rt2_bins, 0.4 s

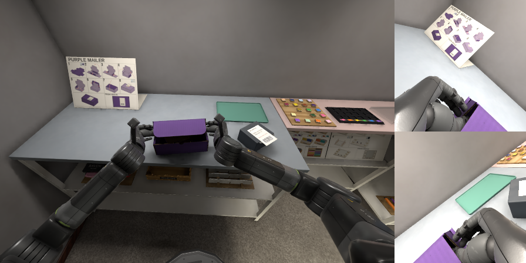R 587 -122 909, 71 55 -43, 59 -81 -7, 8, tips 15 35 126, 22 59 127, 4 57 126, -12 53 121, -27 52 109. L 598 105 908, 67 -61 -43, -65 -76 6, 6, tips 16 -35 125, 21 -56 126, 4 -55 127, -12 -48 121, -27 -49 110. Base. Head -8 40. Camera 111 -12 1348, 71 -11 -70, -14 -99 1

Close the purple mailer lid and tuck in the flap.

0 129 128 127 127 128 129 208 128 124 127 128 133 127 128 131 128 128 133 128 128 133 128 128 128 128 128 128 128 254 128 128 128 128 128 128 128 128 128 128 128 128 128 128 128 128 128 128 128 128
